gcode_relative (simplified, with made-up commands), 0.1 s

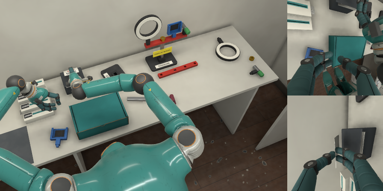R 708 63 164, 90 1 -43, -43 1 -90, 0, tips 0 -6 145, 12 7 146, -12 7 146. L 532 184 184, -2 -47 -88, -5 -88 47, 12, tips 0 15 145, 12 -14 147, -12 -14 147. Base. Camera -327 101 1307, 54 -23 -81, -39 -92 0

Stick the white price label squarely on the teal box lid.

T1 G91 G1 X0.7 Y0.2 Z2.0
